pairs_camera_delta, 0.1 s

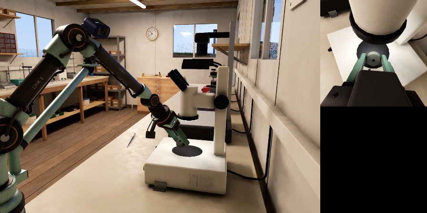R 79 129 919, 48 64 60, 69 15 -71, 42. Camera 451, 0 -98 -20

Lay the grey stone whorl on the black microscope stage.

position x=+2 y=+1 z=+2 rotation rx=+0.1 ry=+0.1 rz=+0.1 grip=-10
